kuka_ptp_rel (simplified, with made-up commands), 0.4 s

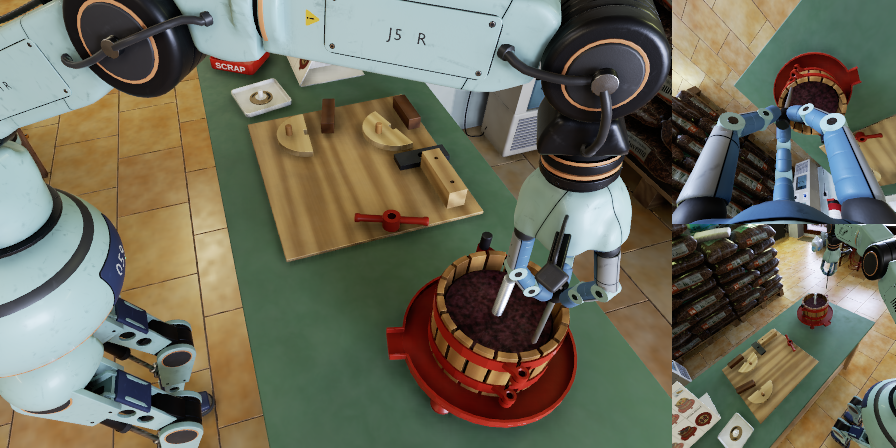R joints 34 54 35 1 76 -139, 597 -403 1075, 13 -13 -98, -26 95 -16, 11, tips 0 -13 146, 11 6 146, -13 7 146. Torso joints 302. Base. Camera 310 -616 1491, 17 65 -74, 96 -29 -3

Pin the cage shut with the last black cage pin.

PTP_REL {A1 0.61, A2 0.97, A3 2.82, A4 0.01, A5 -3.81, A6 0.30}
GRIP(0.0)
